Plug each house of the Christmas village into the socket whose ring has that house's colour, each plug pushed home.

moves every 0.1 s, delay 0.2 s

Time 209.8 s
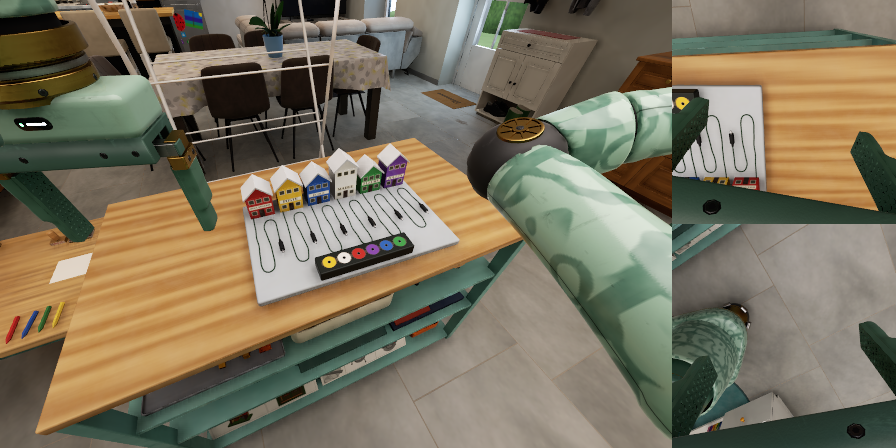C545 R614567303501600500599499511110e547537312 L450545296499600500401499489110e385499265 E493545

hold
R500499499
R500497499
R500495499e500495498 Le500498500
R500492499e500493497 L500500499e499496500
R500490499e500492496 Le499496500
R500489499e500490496 Le499496501
R500487500e500487495 Le499495500
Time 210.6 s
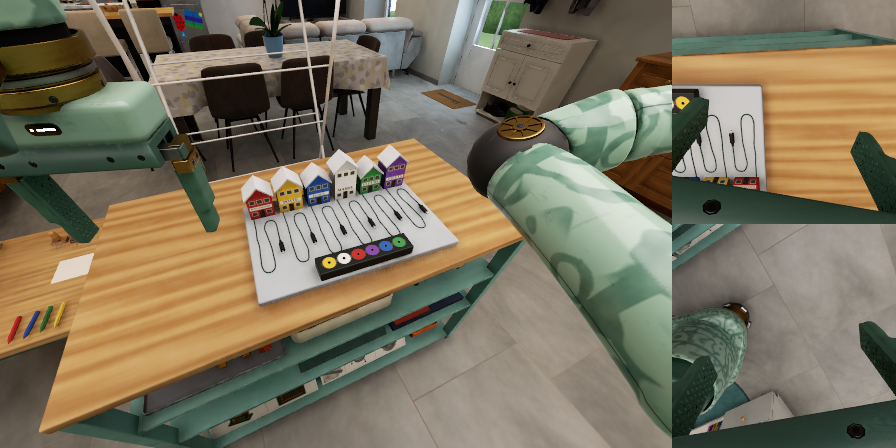C545 R614566304501600500599499511110e546536312 L449548298499600500401499489110e385500266 E493545

R500485500e500486495 Le499494500
R500484499e500485494 Le499493500
R500482499e500483494 Le499492500
R500480499501500500500e500481494 Le499492500
R500479499e500480494 Le499492500
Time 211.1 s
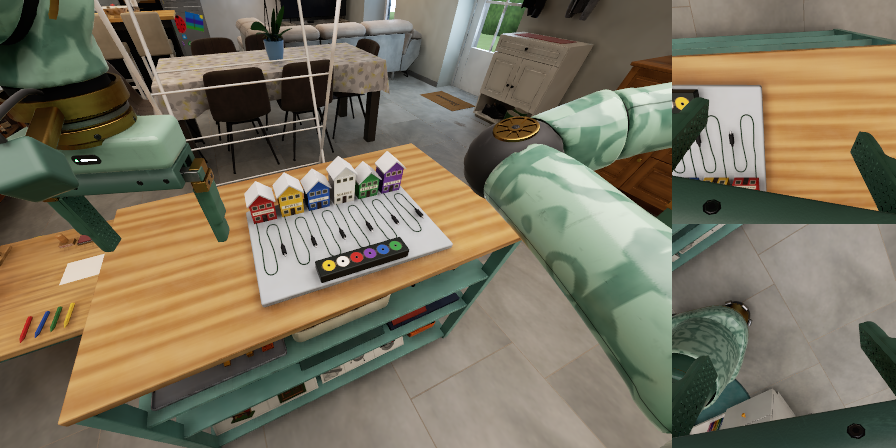C545 R614567307501600500599499511110e546536313 L449556301499600500401499489110e384505270 E493545

R500479500e500480494 L500500500e499492500
R500478500e500480494 Le500492500
R500477499e500479494 Le500492500
R500477499e500478494 Le500491500
R500477500e500478494 Le500491500
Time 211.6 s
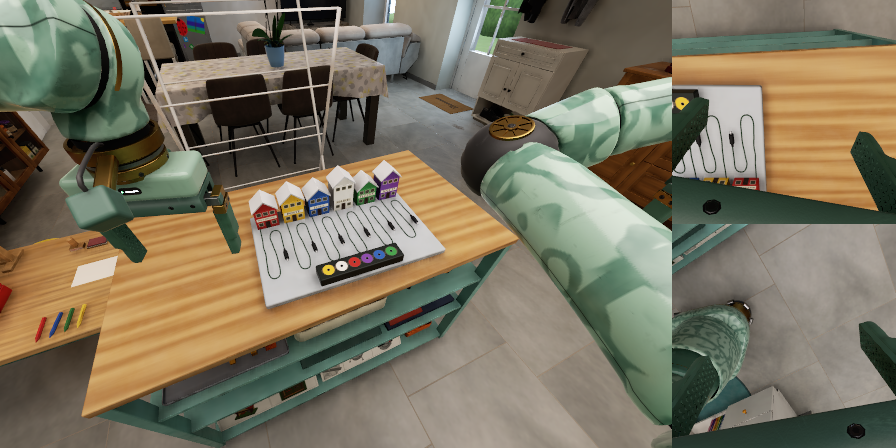C545 R613566312501600500599499511110e545535314 L448567305499600500401499489110e384511274 E493545

R500478500e500479494 Le500491500
R500478500e500479495 L501499500e500491500
R500479500e500480495 Le500492500
R500480499e500481495 Le500492499
R500481499e500482495 Le500491499
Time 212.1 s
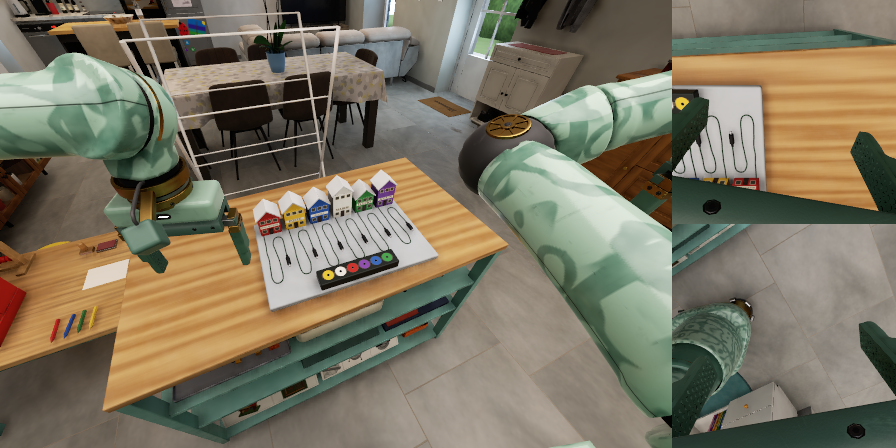C545 R613566316501600500599499511110e545536315 L448579309499600500401499489110e384518278 E493545

R500482499e500483496 L500499499e500491499
R500484500e501484496 Le500492499
R500485500e500486497 L500499500e500493499
R500487500e500488497 Le500494499
R500489500499500500500 L500499499
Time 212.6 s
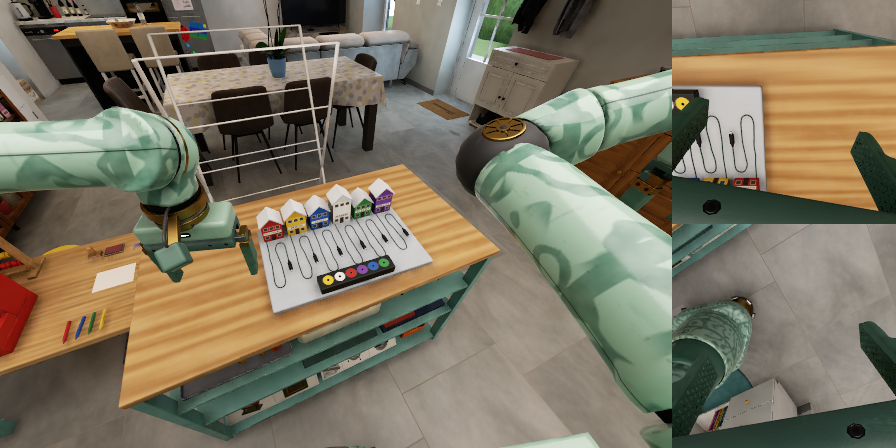C545 R612567319501600500599499511110e545538316 L448590312499600500401499489110e384524281 E493545

R500491500e500491499 Le499496500
R500494500e500494499 Le500497499
R500494500
hold
hold
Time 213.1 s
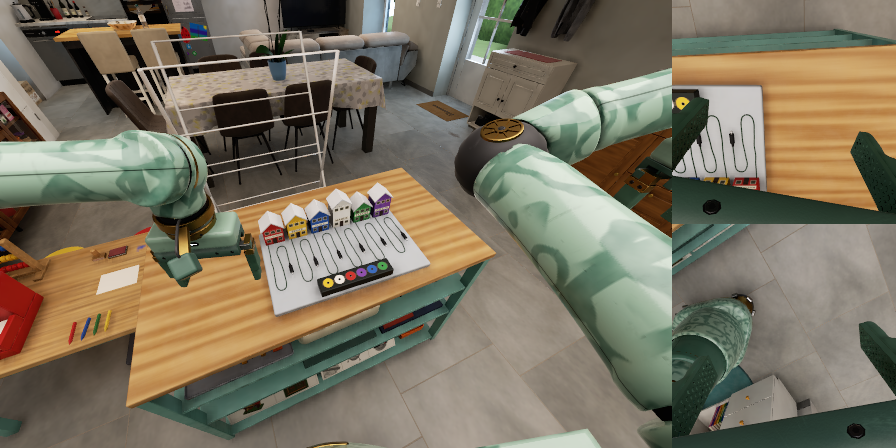C545 R612567320501600499599499511110e545539316 L448594313499600500401499489110e384527282 E493545

L500498500
hold
hold
hold
B501497500
B504492499
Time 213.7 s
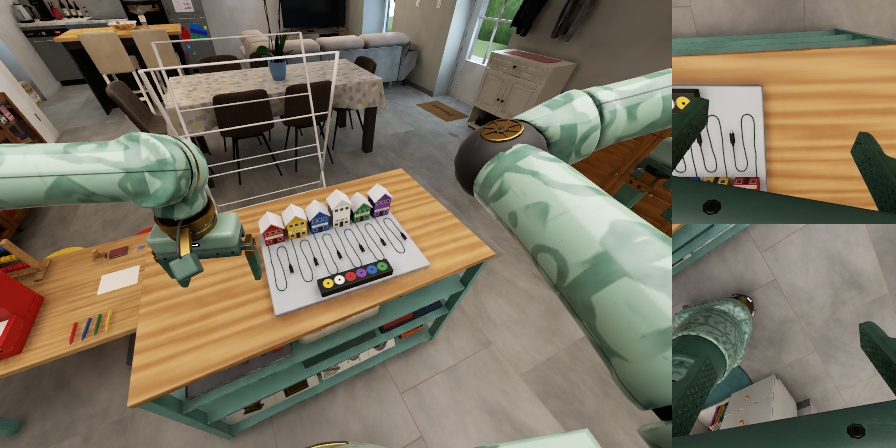C545 R612567320501600500599499511110e545538316 L448594313499600500401499489110e384527282 E493545

B507486499
B510479498
R502501501 B513473498
B516468497
B519462497
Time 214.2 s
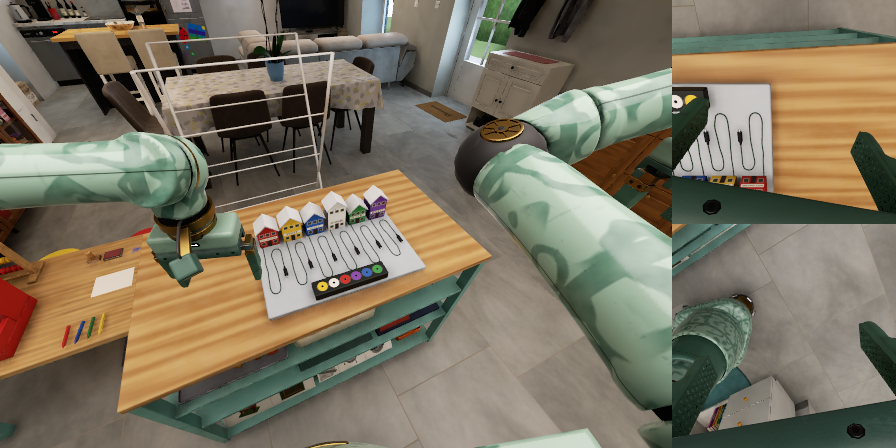C545 R612567320501600500599499511110e547539317 L448594313499600500401499489110e386527283 E493545

B521458497
B523454496
B524450495
B525447496
B527445496
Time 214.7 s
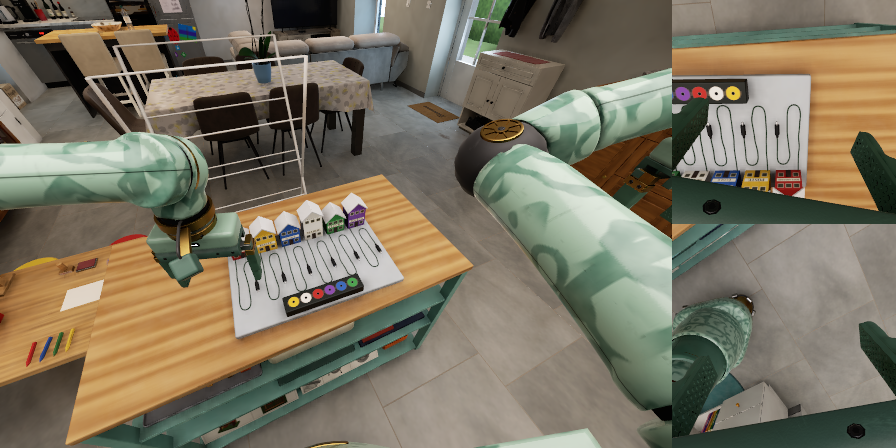C545 R612567320501600500599499511110e548539318 L448594313499600500401499489110e387527284 E493545

B527445495
B528443495
B528443495
B527444495
B526446495
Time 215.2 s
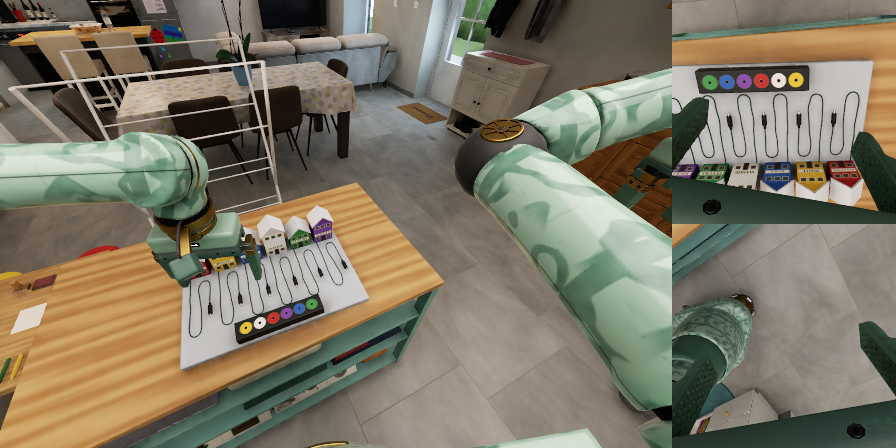C545 R612567320501600500599499511110e548539318 L448594313499600500401499489110e387527284 E493545

B526447496
B524451496
B521456496
B520459497
B518465497
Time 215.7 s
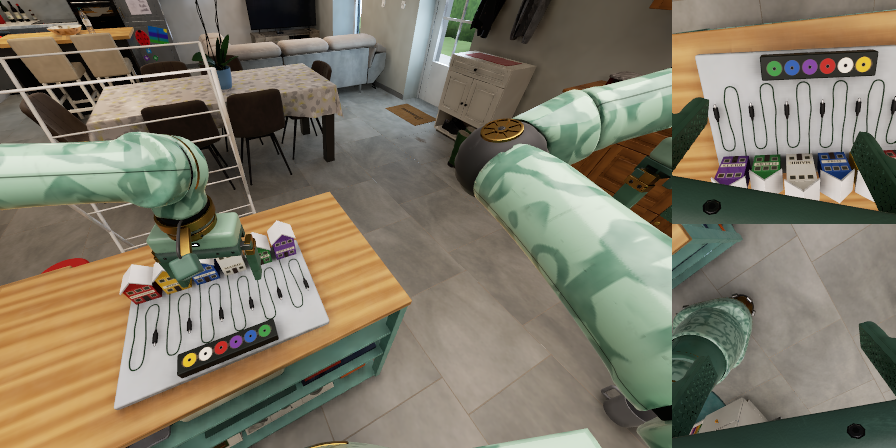C545 R612567320501600499599499511110e547538317 L448594313499600500401499489110e386527283 E493545

B515469497
B512475498
B509481499
B506488499
B503494499
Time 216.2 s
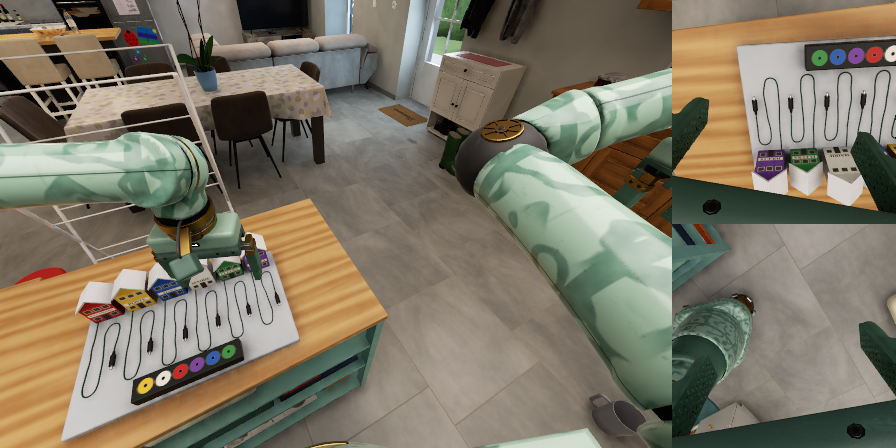C545 R612567320501600499599499511110e545538316 L448594313499600500401499489110e384527282 E493545

hold
hold
hold
hold
hold
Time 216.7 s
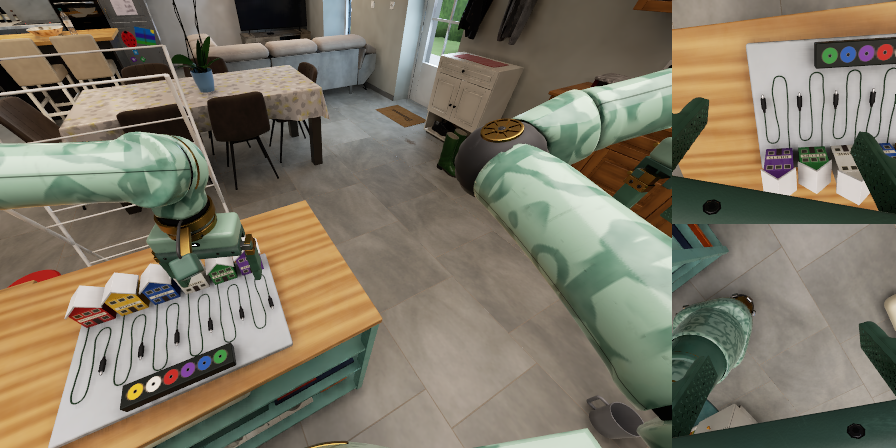C545 R612567320501600500599499511110e545538316 L448594313499600500401499489110e384527282 E493545

E511501
E535505
E569509
E602513
E626516
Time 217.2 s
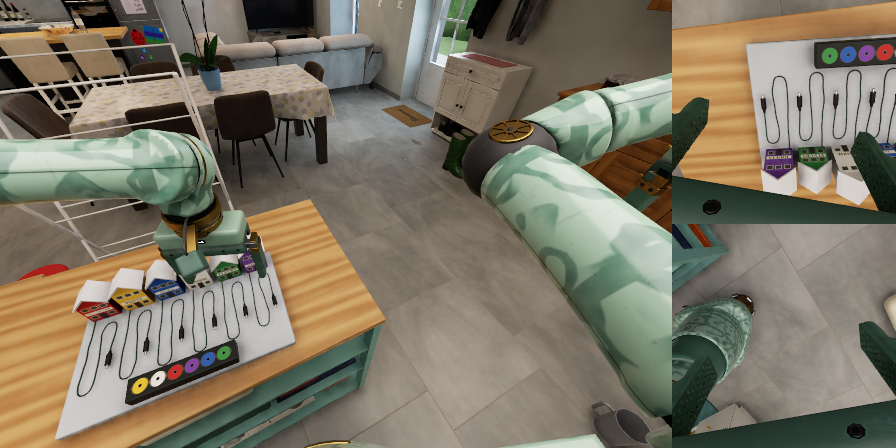C546 R619567311501600499600499504110e551538312 L454594317499600500400499497110e388527290 E497545

E636518
E631517
E613515
E582511
hold
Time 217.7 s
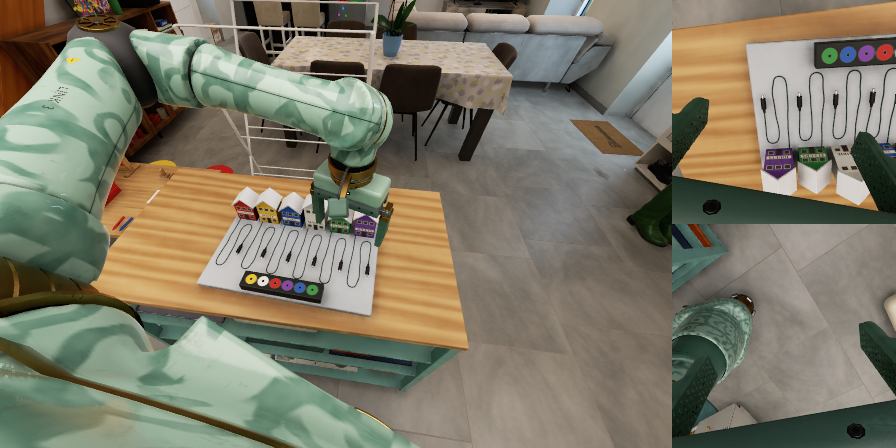C551 R642565220500600499581499442110e590537263 L516592326499600501419499559110e447526346 E535550

hold
hold
hold
hold
hold
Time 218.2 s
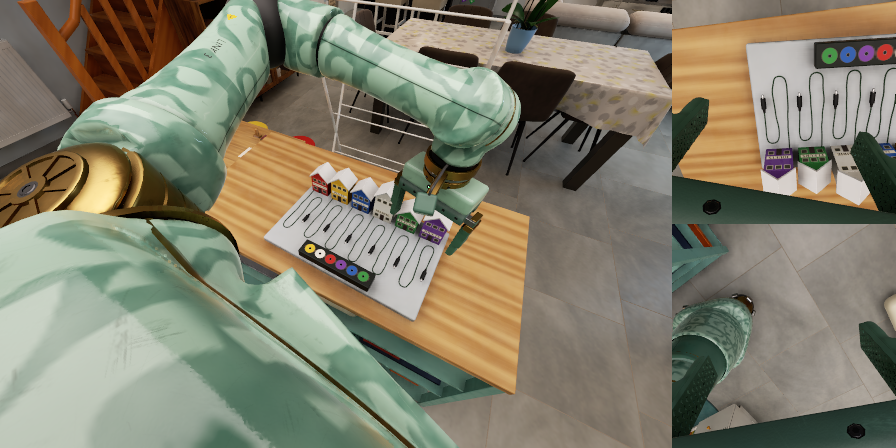C553 R636565189500600499566499425110e594536242 L536592320499600501434499575110e473525354 E548552

hold
L497503505500506500492
L493507512500514500468
L488514522499525500500
L483520530499536500474
L480524536499542500500
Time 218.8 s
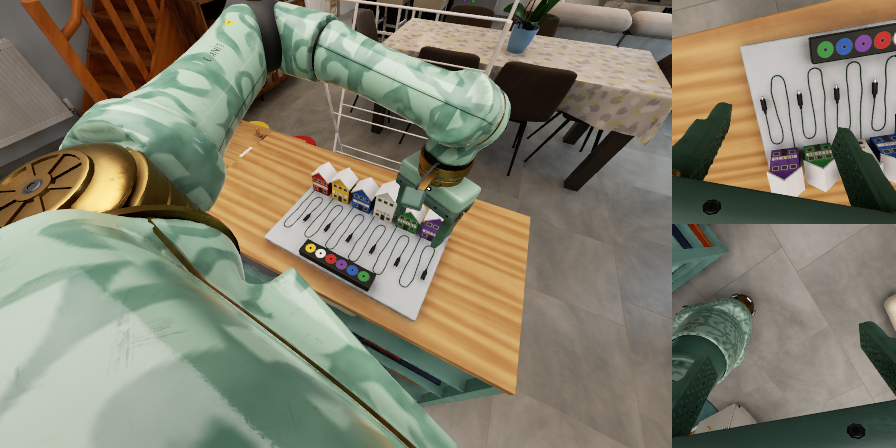C553 R636565189500600499566499425110e594536242 L533595325499600500451499587078e469529356 E548552

L479525538499545500474
L478526539499546499500
L478526539499546499500
L479526538499546499500
L480528537499546499500
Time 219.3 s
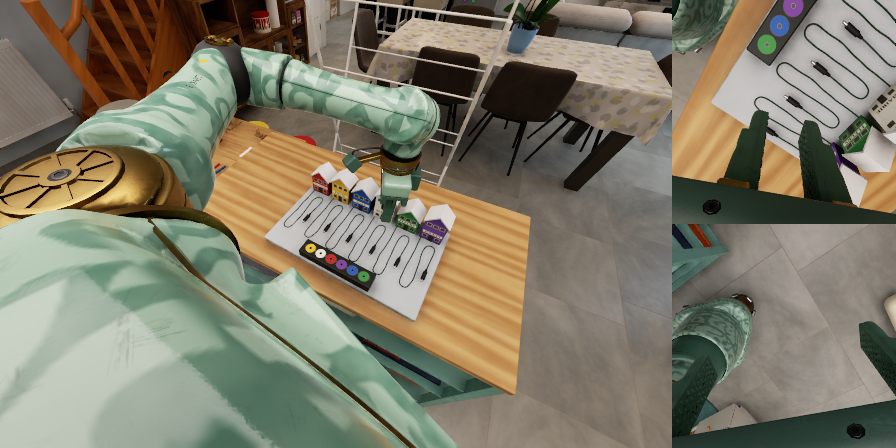C553 R636565189500600499566499425110e594536242 L522609345498600497531503595025e452542356 E548552

L481531535499546498500
L482534533498547498497
L484538529498546498500
L487542524498546497500
L491546518498546497500
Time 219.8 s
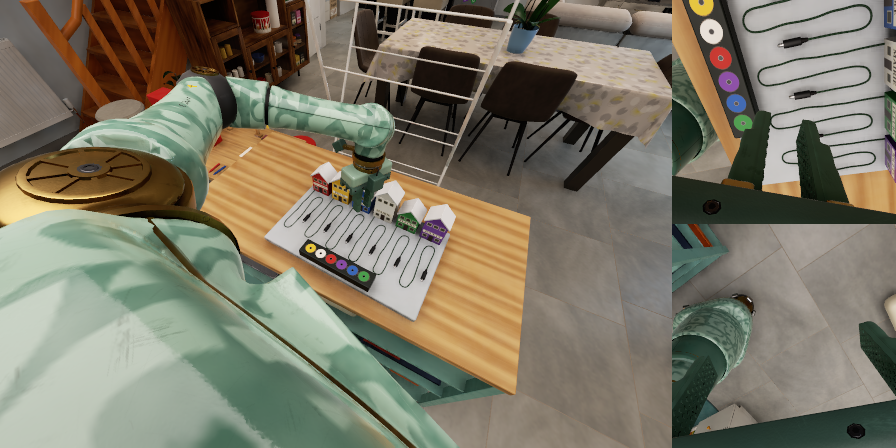C553 R636565189500600499566499425110e594536242 L512627364496600494592506538022e445552354 E548552

L494548512498546497500
L498545506498542497500e514519496
L500538502498536497500e512517495
L501526500499525497500
L500517499500516498500
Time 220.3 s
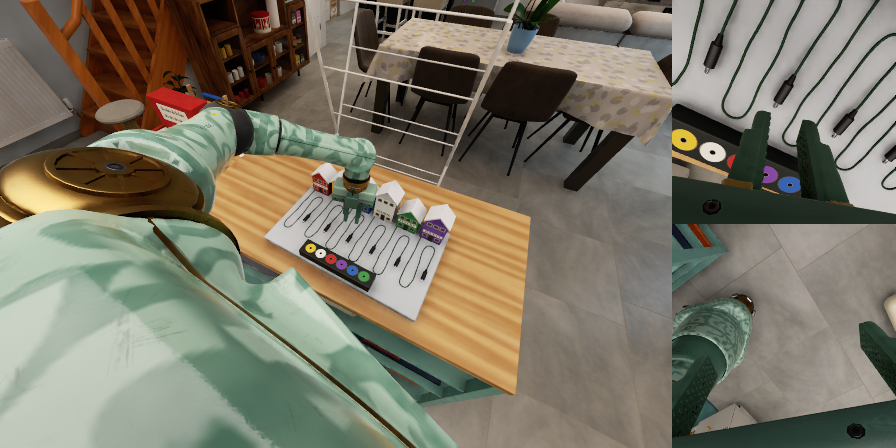C553 R636565189500600499566499425110e594536242 L508650370494599491592502461022e450563352 E548552

L501508499
L501502500500502500500
hold
hold
hold
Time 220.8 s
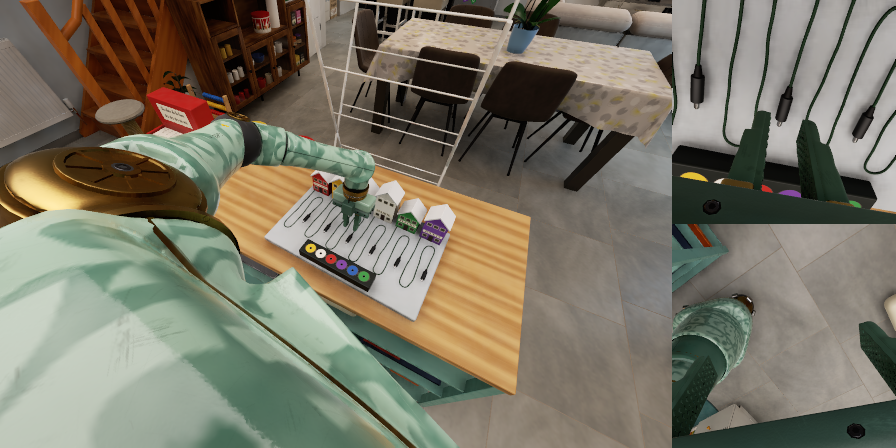C553 R636565189500600499566499425110e594536242 L508655370494599491585500448022e452566351 E548552

hold
L500499499
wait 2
L499508497
L498518496501501500500
L498523496
L498522497500501499500
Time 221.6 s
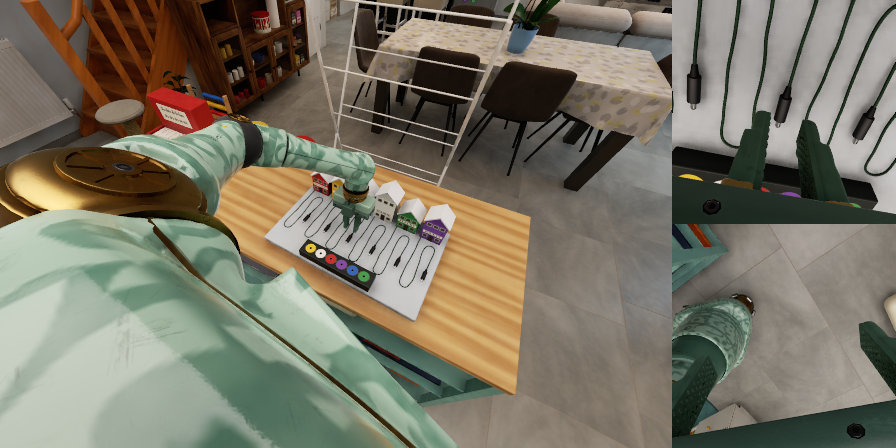C553 R636565189500600499566499425110e594536242 L508659368494599491585500448022e453568350 E548552

L499518498500501499500
L499513500
L500508500
L500504500
hold
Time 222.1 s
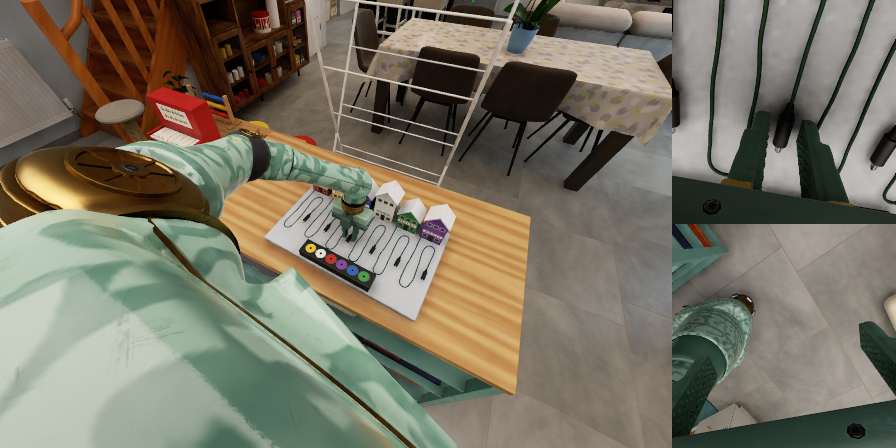C553 R636565189500600499566499425110e594536242 L508668368495599491585500447022e455572348 E548552

hold
L500500500500500500478
hold
hold
hold
hold
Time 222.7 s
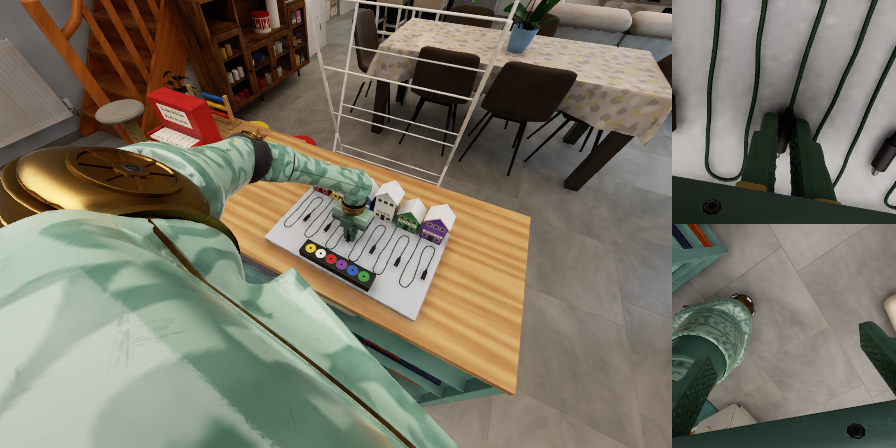C553 R636565189500600499566499425110e594536242 L508668368495599491584500446011e456573347 E548552

hold
L500495500503500498500
L500489501507500496500
L501483502511500493500
L502480501514500491500
L502478498515500491500
L501479495515500491500
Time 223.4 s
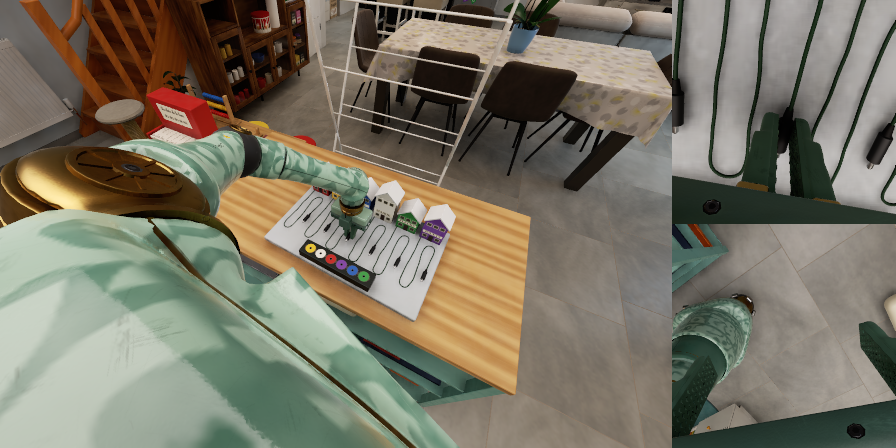C553 R636565189500600499566499425110e594536242 L508663369502600504584500446011e447568349 E548552

L501481492515500490500
L501482489515500490500
L501485486515500490500
L500488484516500490500
L500491483516500491500
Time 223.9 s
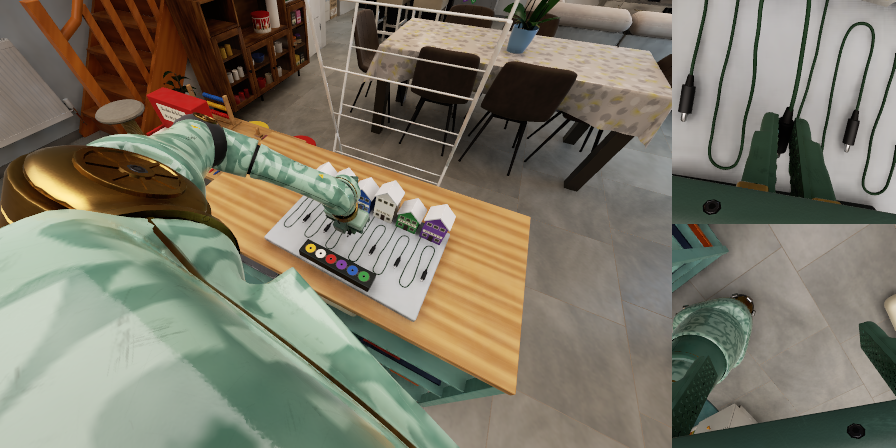C553 R636565189500600499566499425110e594536242 L509653365520593531584500446011e434565348 E548552

L500493482516499491500e494509494
L500494482516499490500
L500495481516500490500
L499496481516500491500
L499497481516500491500
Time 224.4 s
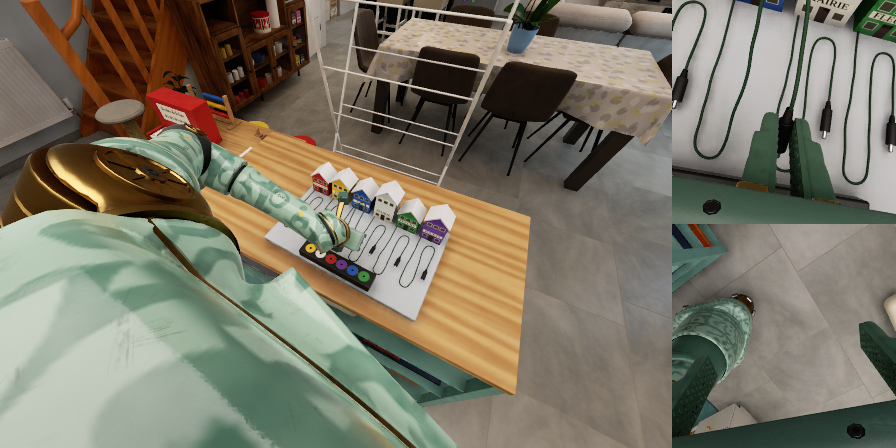C553 R636565189500600499566499425110e594536242 L509648355536575556585500447011e430570344 E548552

L499498481516500491500
L499498481516499490500
L498500481517499490500
L498502481517500491500
L499505482516500491500
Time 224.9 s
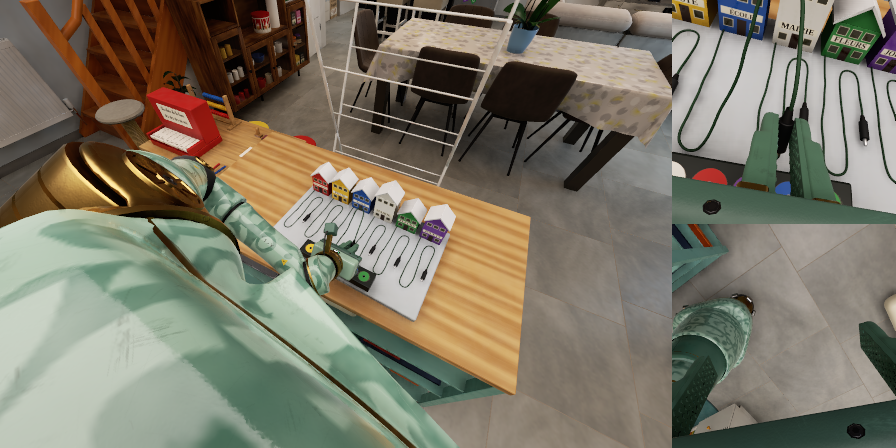C553 R636565189500600499566499425110e594536242 L509646345547548574585499447011e430583335 E548552

L499508485515499491500
L499511490514500492500
L499512494512500493500
L499509498508500495500
L499506499505500497500
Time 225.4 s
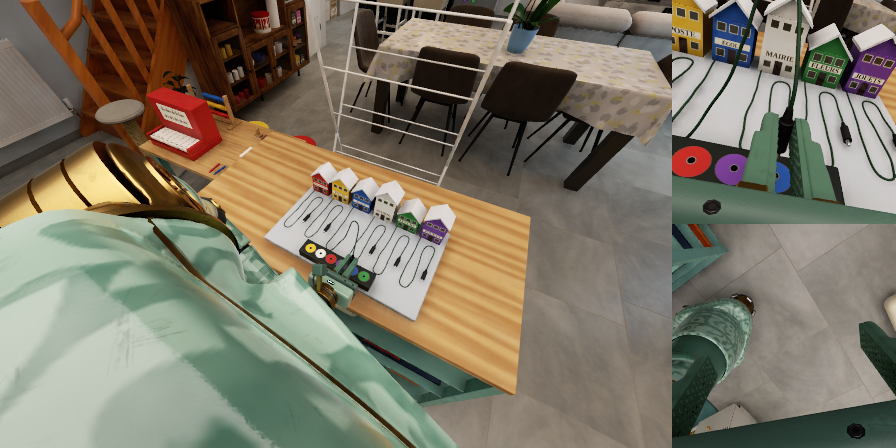C553 R636565189500600499566499425110e594536242 L508650337553517583584500446011e434596324 E548552

L500503500
hold
hold
hold
hold
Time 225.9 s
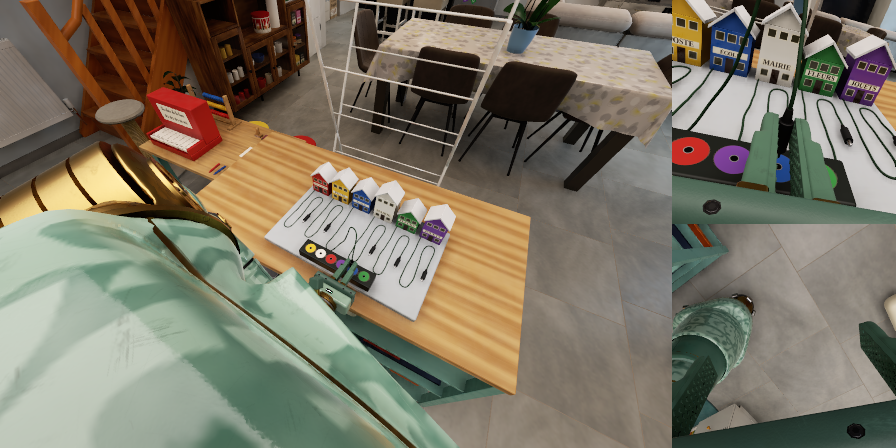C553 R636565189500600499566499425110e594536242 L508652337553510584584500446011e435598321 E548552

hold
L500500501
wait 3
L501502499
L503505498
L502506498
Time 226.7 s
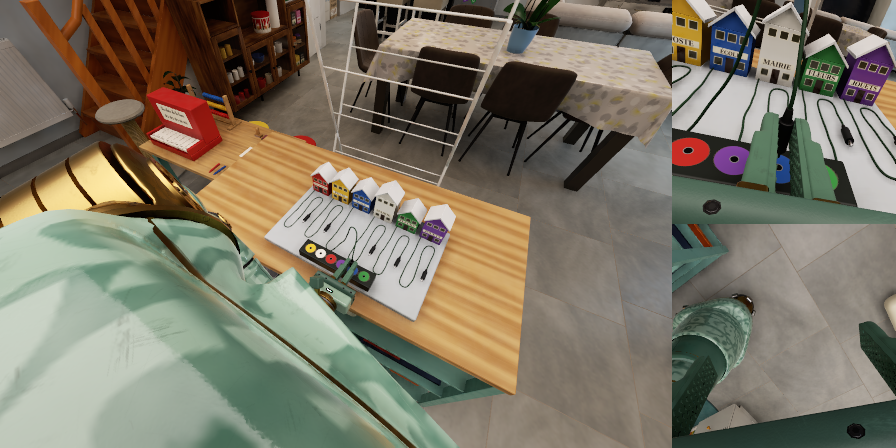C553 R636565189500600499566499425110e594536242 L509652337553510584584500446011e436598321 E548552

L501506499
L500507500
L499508500
L500510501
L500511501
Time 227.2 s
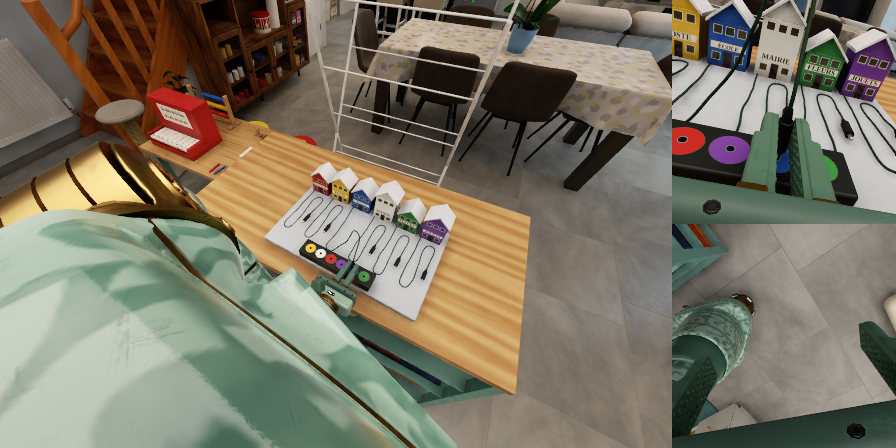C553 R636565189500600499566499425110e594536242 L509655337553509584584500446011e437600320 E548552

hold
hold
L500502501
L500500501
hold
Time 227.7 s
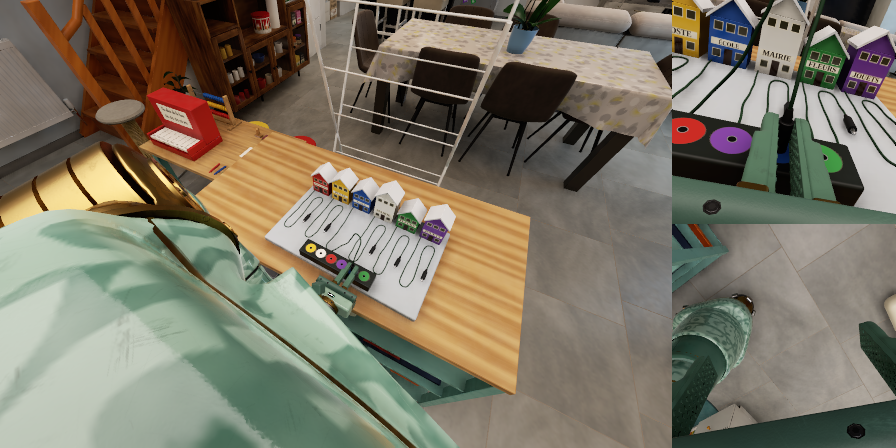C553 R636565189500600499566499425110e594536243 L510657337553508584584500446011e438601319 E548552

hold
L500499500
hold
hold
L500499500501500500512
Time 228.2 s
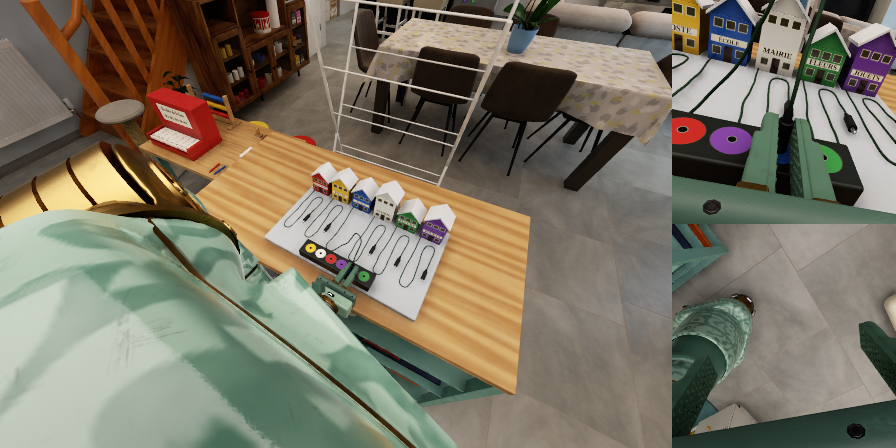C553 R636565189500600499566499425110e594536242 L509657337553510584584500446011e438600319 E548552

hold
hold
L499500500
L499499499499500500500
L496495495496500502500e497495506
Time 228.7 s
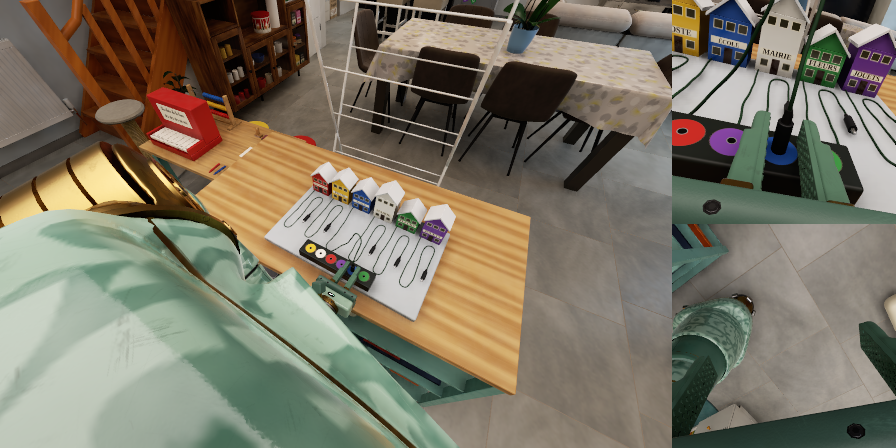C553 R636565189500600499566499425110e594536242 L509657337553509584584501446023e438600319 E548552

L494490491493500504500
L493481489490500506500
L494473489486500508500
L496468492485500509500
L498466495485500509500
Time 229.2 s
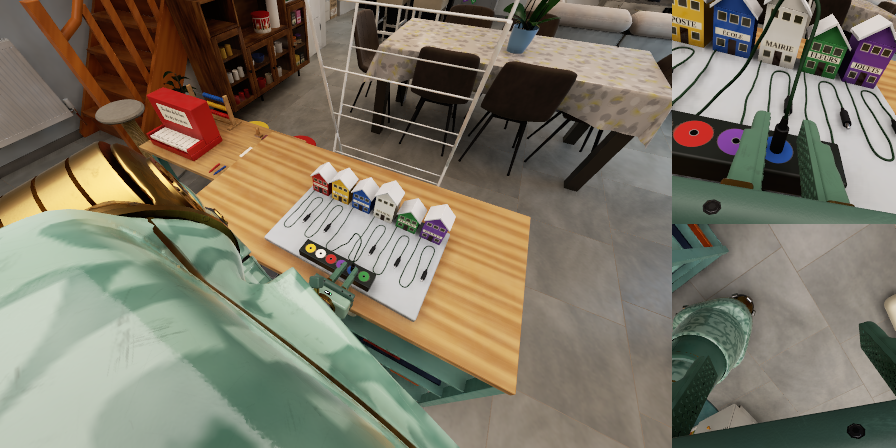C553 R636565189500600499566499425110e594536242 L506649332551527581585500447023e431593325 E548552

L499466498485500509500
L501467501485500509500
L506469507485500509500
L510474513485500509500e505477521
L515480520484500510500
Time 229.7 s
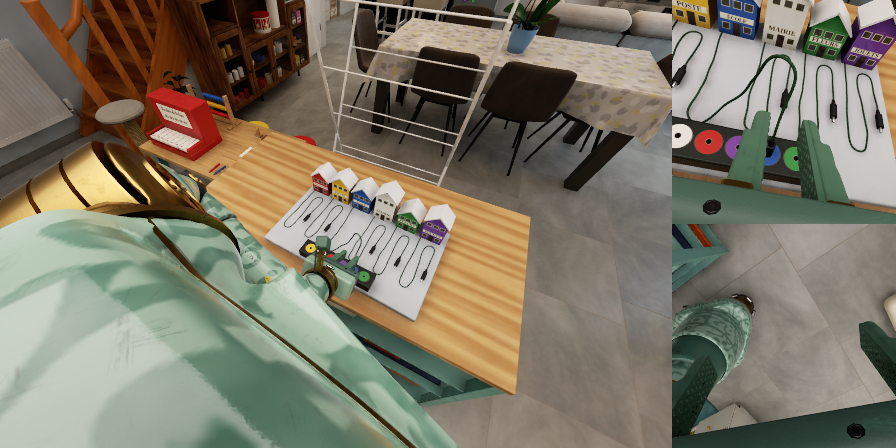C553 R636565189500600499566499425110e594536242 L507632332543558569585500447023e426581335 E548552

L517488524484500510500
L519494526484500509500
L519499526485499509500
L519502526484499509500
L519506526484500509500
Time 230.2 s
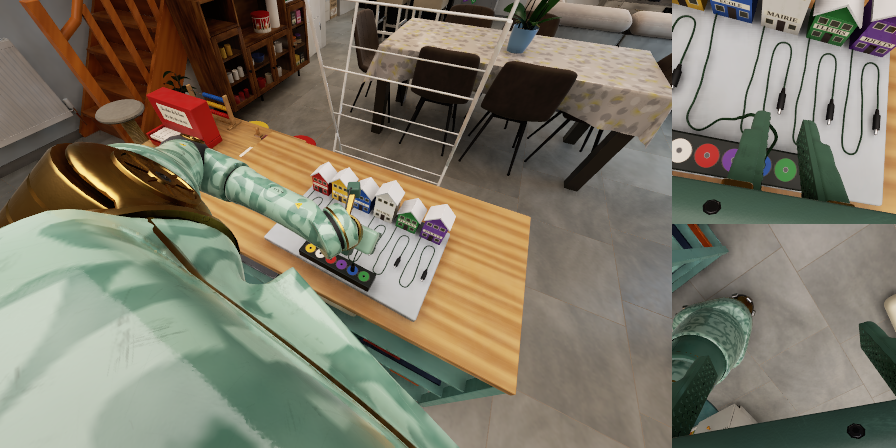C553 R636564189500600499566499425110e594536242 L516626345530582549585500448023e433570344 E548552

L518512524484500509500
L516519522484500509500
L511526515484500509500
L507532509485500509500
L502536503485500509500
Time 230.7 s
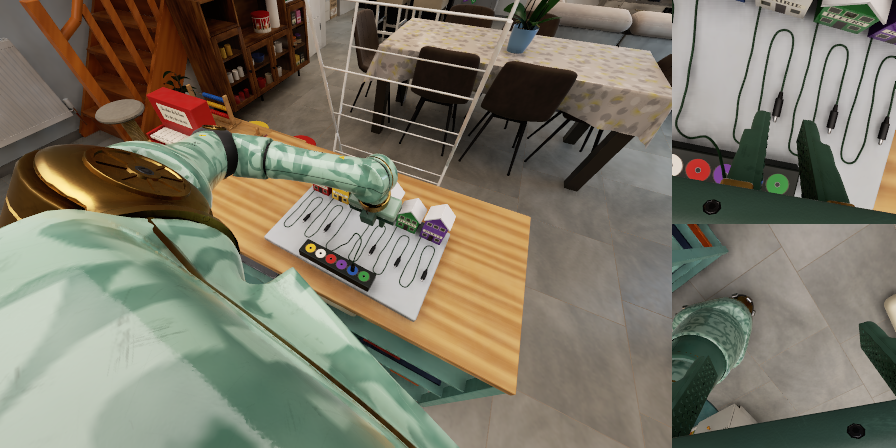C553 R636564189500600499566499425110e594536242 L525635357514597522585500448023e446571348 E548552

L499537499485500509500
L498533498487499508500
L498528497489499507500
L498520498492500505500
L499511498495500503500
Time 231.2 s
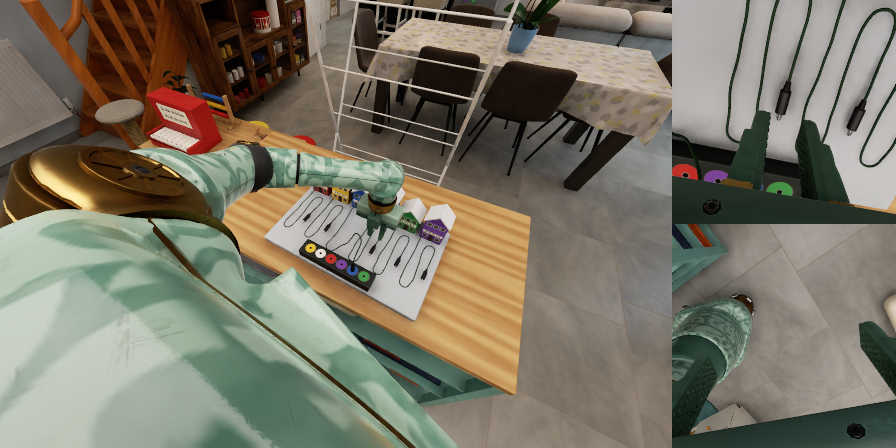C553 R636564189500600499566499425110e594536242 L525653357498600496586500449023e458577345 E548552

L499505499
hold
hold
L500499500
L500500500
L500507500500501500500
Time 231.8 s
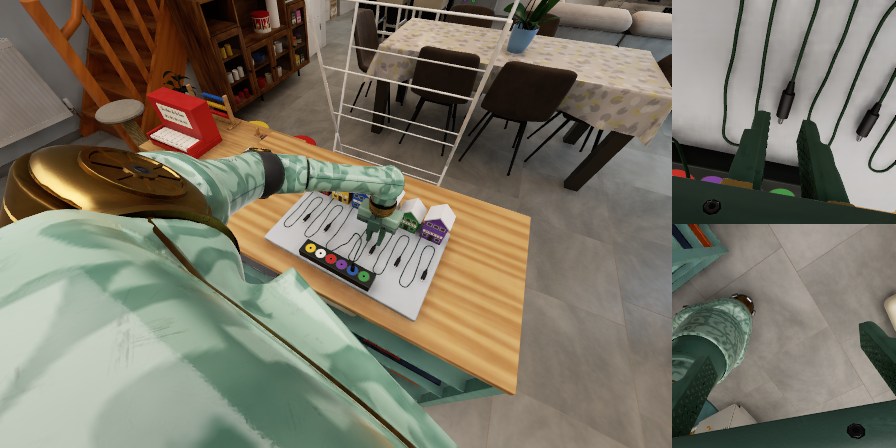C553 R636564189500600499566499425110e594536242 L525657357495599491586500449023e461579344 E548552

L501515499500502500500
L501519499500502500500
L500519500
L500516500500501500500
L500511500
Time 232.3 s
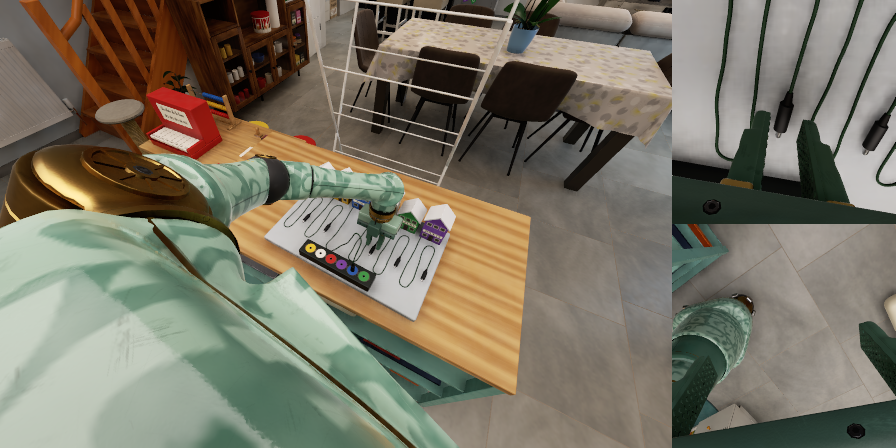C553 R636564189500600499566499425110e594536242 L525664357494599491585500447023e464582341 E548552

L500507500
L500504500
hold
hold
L500499499500500500478
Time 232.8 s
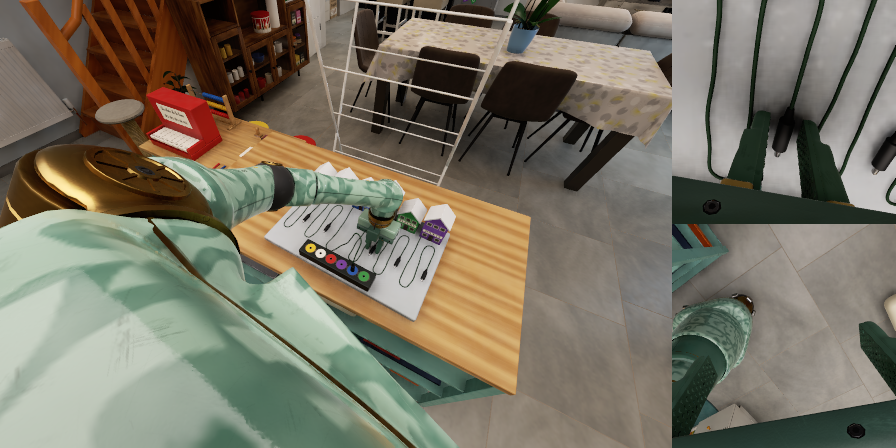C553 R636564189500600499566499425110e594536242 L525668357494599491584500446023e466584340 E548552

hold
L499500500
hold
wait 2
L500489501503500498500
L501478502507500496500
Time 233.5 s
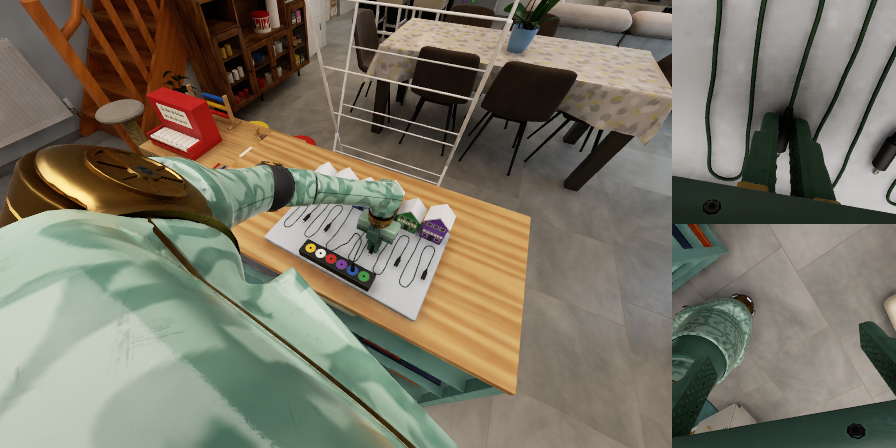C553 R636564189500600499566499425110e594536242 L525668357494599491584500446011e466584340 E548552

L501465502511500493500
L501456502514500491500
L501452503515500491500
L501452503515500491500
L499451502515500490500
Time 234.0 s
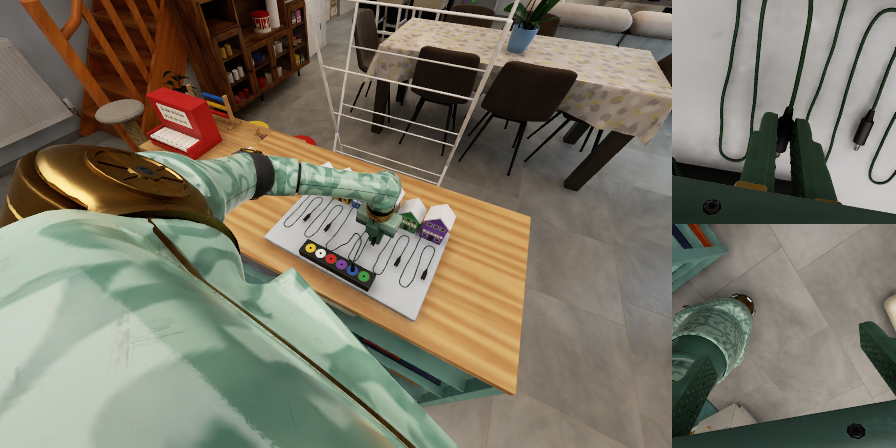C553 R636564189500600499566499425110e594536242 L526652358506599510584500446011e452576345 E548552

L493453499515500490500
L482459495515500491500
L472467491515499491500
L464479488516499491500
L460489486516500491500
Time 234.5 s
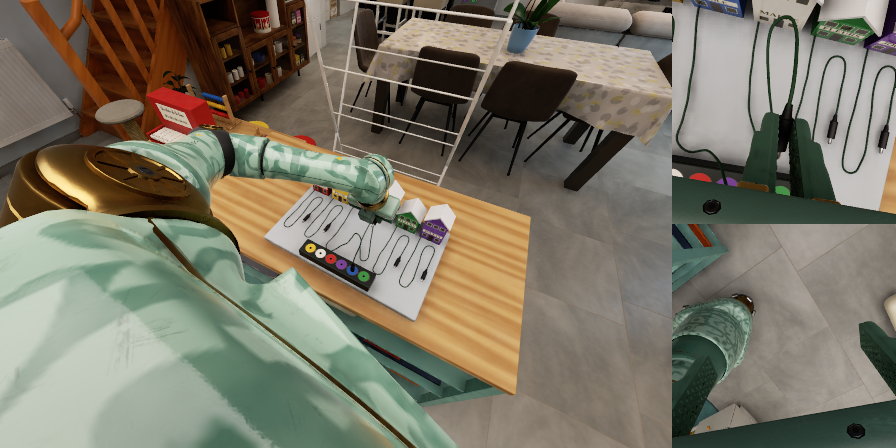C553 R636565189500600499566499425110e594536242 L521628357523590537584500446011e435566347 E548552

L458495485516500491500
L457497484516500490500
L457499484516500490500
L459502485515500491500
L461511486515499491500
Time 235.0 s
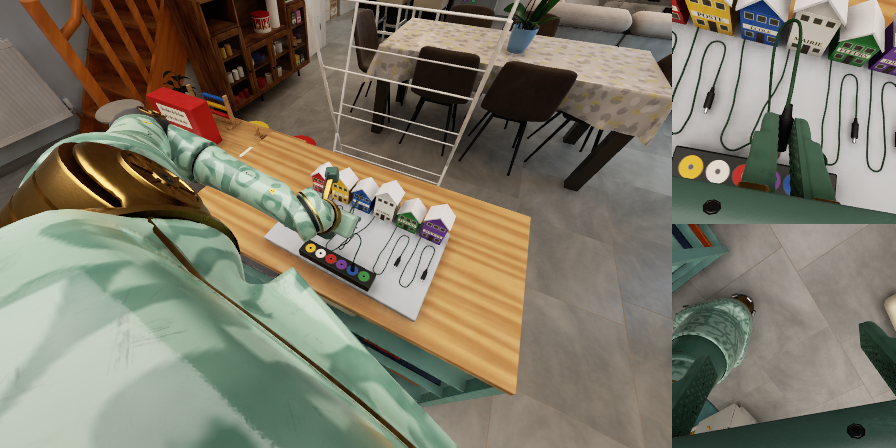C553 R636564189500600499566499425110e594536242 L500623350538570560585500447011e415556341 E548552

L466522489516499491500
L476533492516500490500
L487539496516500490500
L495543501516499491500
L501542504515499491500
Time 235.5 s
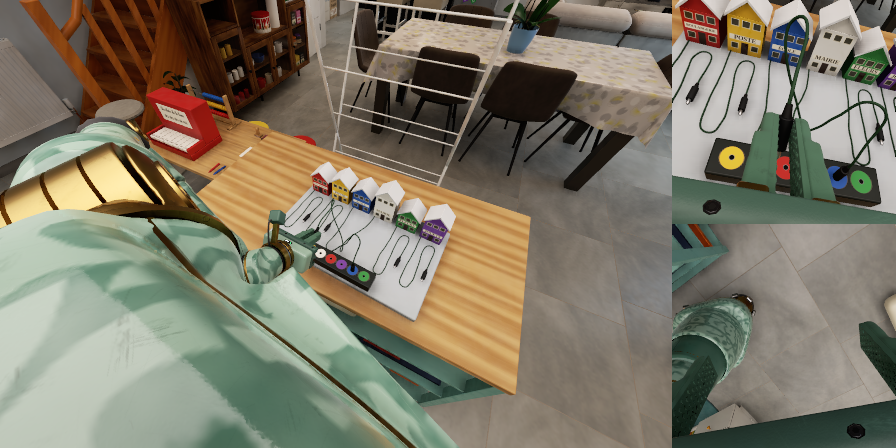C553 R636564189500600499566499425110e594536242 L483633344548542577585500447010e411567334 E548552

L506535509513500492500e519540483
L508526514511500494500
L508514515508500496500
L506505512505499497500
L503500506
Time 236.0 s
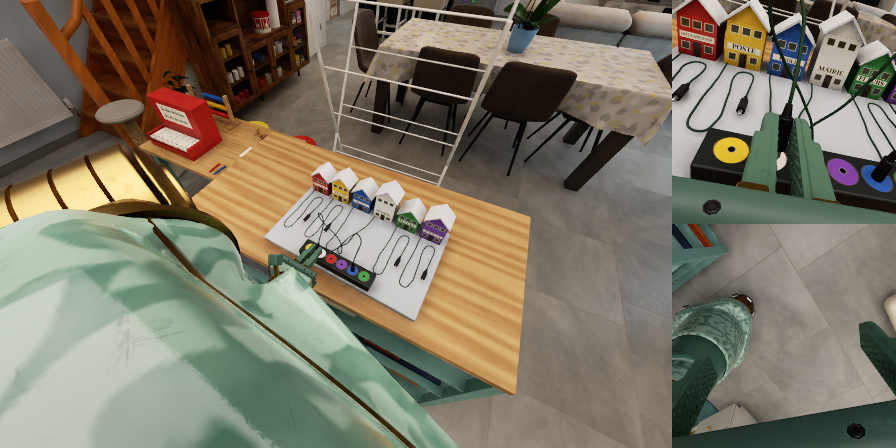C553 R636565189500600499566499425110e594536242 L485651348553513584584500447011e420586325 E548552

hold
L500499500
hold
L500500500501500499500
L499503499505500497500
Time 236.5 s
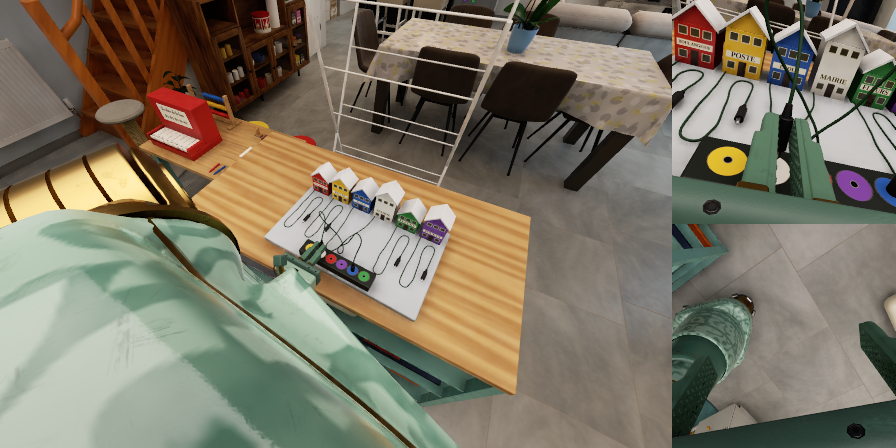C553 R636565189500600499566499425110e594536242 L487652351552510585585500447011e421587325 E548552

L498506499510500494500
L498504498513500492500
L498502498512500493500
L498503498507500496500
L499505499
